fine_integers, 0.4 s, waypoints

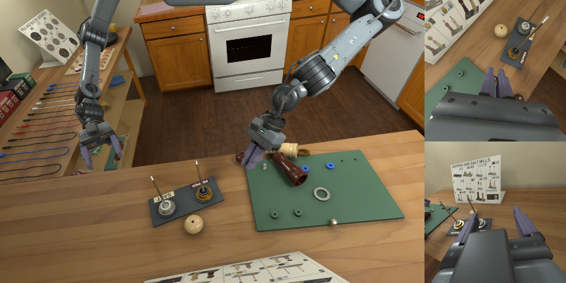R 580 -171 186, 70 69 -18, 70 -71 0, 78. L 481 250 152, 47 -37 -80, -62 -79 0, 11. Base. Camera 898 328 686, -64 -28 -71, -29 95 -11
58045,-17059,18635,-19376,-7952,-16228,7800,48141,24954,15208,26497,-9141,8830,1088,0,0,0

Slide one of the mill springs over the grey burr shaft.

58029,-17067,18653,-19377,-7983,-16233,7800,51618,12281,22403,27229,-7575,9101,28,-3,4,1
